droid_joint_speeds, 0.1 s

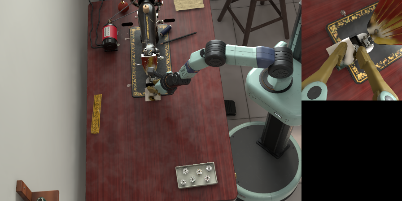R joints 52 72 81 68 -19 141, 288 -401 41, 9 -61 -79, -99 -10 -4, 21. Torso joints 746. Camera 976 425 1773, -31 -39 -86, -69 72 -7

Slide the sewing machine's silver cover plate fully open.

[0.05, 0.39, -0.49, 0.24, 0.06, -0.30, 0.79, 0.000]
